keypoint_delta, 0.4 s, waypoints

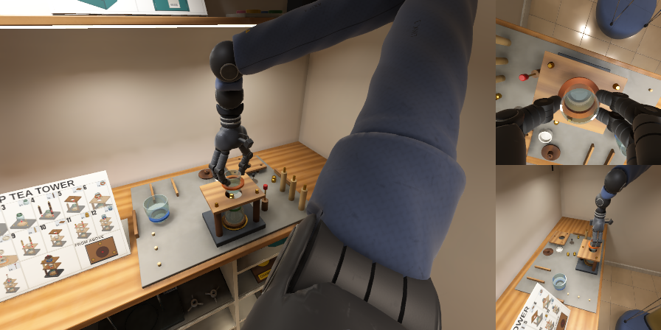R -50 428 620, 0 100 0, -75 0 -67, 49, tips 0 -36 176, 15 36 178, -15 36 178. Base. Head -62 32. Camera 1482, 0 53 85, 100 0 0

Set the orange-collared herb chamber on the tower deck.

R501509500488500490510499510t500511497i500492498m500491498 B500500501 E501500
